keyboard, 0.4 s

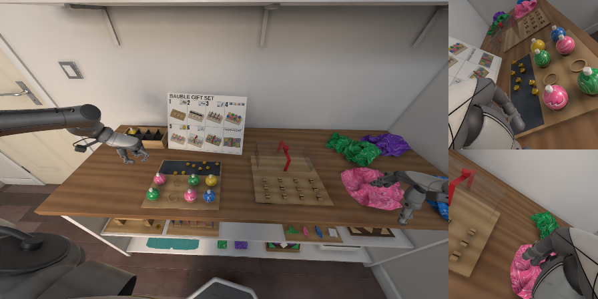R 491 414 231, 0 100 0, 24 0 97, 104, tips 9 -10 133, 25 112 135, 6 113 135, -11 113 131. L -378 481 452, 1 100 1, -97 1 -22, 12, tips 16 -30 122, 18 -71 124, 7 -47 80, -11 -43 71. Base. Head 14 42. Camera 1373, 0 67 74, 100 0 0

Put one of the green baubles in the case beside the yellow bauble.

L> d42 r2 s52 e17 x1
